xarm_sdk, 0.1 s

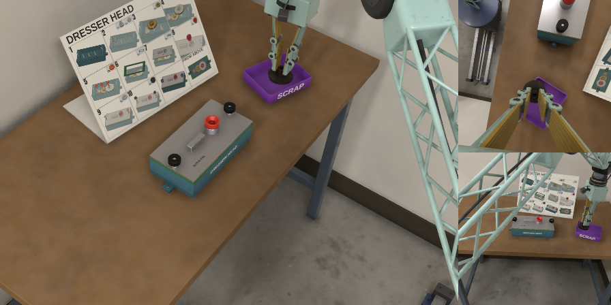R 805 -628 126, -2 2 -100, 100 9 -2, 21. Camera 202 599 1249, 35 -57 -74, -81 -58 7
arm.set_servo_cartesian([805.0, -627.7, 125.7, -179.1, -1.2, 95.1])
arm.set_gripper_position(102)

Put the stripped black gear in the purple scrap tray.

arm.set_servo_cartesian([827.3, -659.2, 115.7, -180.0, -0.1, 95.1])
arm.set_gripper_position(42)
